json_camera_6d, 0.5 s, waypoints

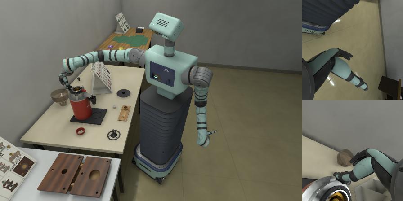R -599 -111 1126, -5 79 61, -86 -35 38, 47, tips 30 4 103, 18 64 105, 3 64 105. L 498 257 1304, 89 -30 35, 26 -30 -92, 81, tips 13 10 103, 18 -89 104, 3 -90 105. Base. Camera 1633, 5 -78 -62
{"right": {"position": [-0.599, -0.111, 1.126], "rotation": [-0.513, 0.507, -0.693, -0.857, -0.350, 0.378], "gripper": 0.047, "thumb": [0.030, 0.004, 0.103], "index": [0.018, 0.064, 0.105], "middle": [0.003, 0.064, 0.105]}, "left": {"position": [0.498, 0.257, 1.304], "rotation": [-0.378, -0.907, 0.186, 0.259, -0.296, -0.919], "gripper": 0.081, "thumb": [0.013, 0.010, 0.103], "index": [0.018, -0.089, 0.104], "middle": [0.003, -0.090, 0.105]}, "base": [0.000, 0.000, 0.000]}

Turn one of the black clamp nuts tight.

{"right": {"position": [-0.585, -0.103, 1.119], "rotation": [-0.506, 0.513, -0.694, -0.861, -0.348, 0.371], "gripper": 0.021, "thumb": [0.011, 0.028, 0.102], "index": [0.018, 0.064, 0.105], "middle": [0.003, 0.063, 0.105]}, "left": {"position": [0.498, 0.256, 1.305], "rotation": [-0.379, -0.906, 0.189, 0.259, -0.300, -0.918], "gripper": 0.081, "thumb": [0.013, 0.010, 0.103], "index": [0.018, -0.089, 0.104], "middle": [0.003, -0.090, 0.105]}, "base": [0.000, 0.000, -0.001]}
